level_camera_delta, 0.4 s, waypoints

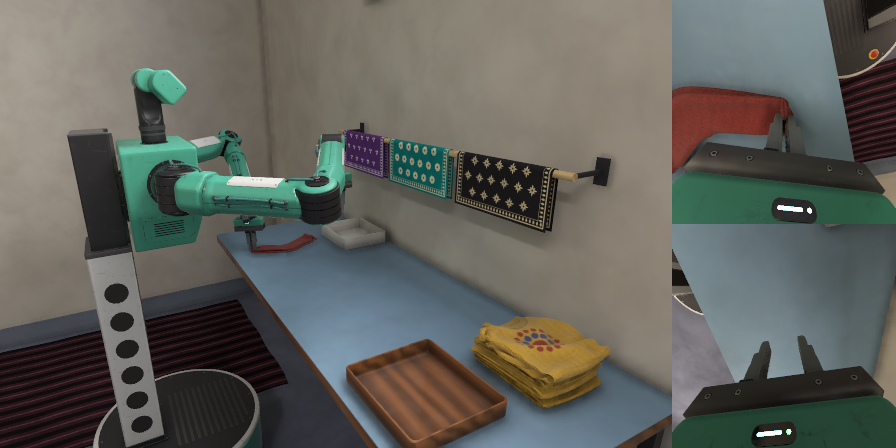R -16 404 1379, 0 100 1, 89 -1 46, 40. L -344 622 1637, 5 100 -1, -99 5 9, 6. Base. Camera 637, -1 31 95, 100 3 0

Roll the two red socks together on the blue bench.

R500500500 L504503500500500500502 B500500500
